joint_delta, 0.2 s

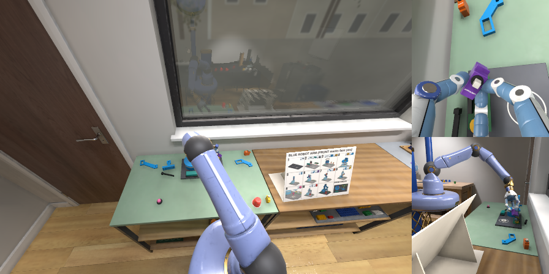R joints -30 59 -15 80 -41 52 -92, 635 28 903, 23 -65 -73, -71 40 -58, 13, tips 0 -25 150, 7 6 146, -7 6 146. Torso joints 591. Base. Camera 24 145 1623, 74 -6 -66, -8 -100 0

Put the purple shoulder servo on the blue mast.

R426491482567398484446487t500512496i494494496m506493496 B500500500
